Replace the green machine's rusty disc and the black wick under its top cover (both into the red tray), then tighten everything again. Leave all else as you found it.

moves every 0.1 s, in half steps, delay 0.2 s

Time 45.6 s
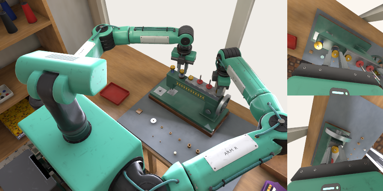C549 R577703426500600500495500400023e586641333 L537700461500600499595500469023e444648468

R496498498500390500500 L498498498500384502500e507496495
R498498498500390500500e497506508 L498498498500384500500
R496498498500390500500 L496498498502384500500
R496498498500392500500 L496498498500386500500
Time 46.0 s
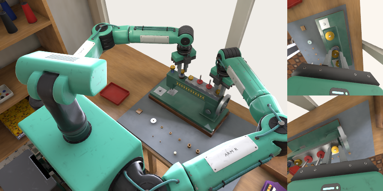C549 R577703426500600500567500426023e586643333 L538700461501600499587500549023e444646468

R498498496500392500500 L496498498500384502500
R498498496500392500500 L496498498500386502500
R498498496500390500500 L496498498500384500500e508498497
R496498498500390500500 L496498498502384500500
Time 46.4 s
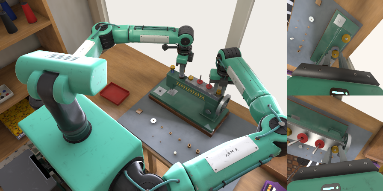C549 R577703426500600500600500503023e587644333 L538700461501600500514500599023e444645468

R496498498500392500500 L496498498502384500500
R496498498500390500500 L496498498500384500500e508498497
R496498498500390500500 L496498498500384500500
R496498498500392500500 L496498498500384502500e509492495
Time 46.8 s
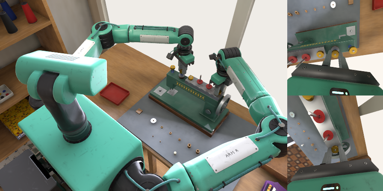C549 R577703426500600500575500566023e587645333 L538700461501600500444500583023e444645468

R496498496500392500500 L496498496500384500500
R496498496500390500500 L496498496502386500500
R496498496500390500500e497502506 L496498496502386502500e509494495
R496498496500392500500 L496498496500384500500
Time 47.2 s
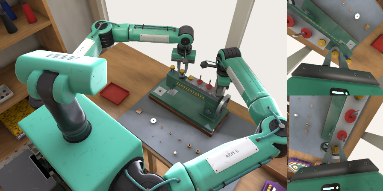C549 R577703426500600500497500600023e587647333 L538700461500600500400500505023e444643468

R496498496500390500500 L498498496500382500500
R496498496500394500500 L498498498500388502500e507496495
R496498498500410500500 L498498498500404500500
R496498498500434500500 L498496498502428500500
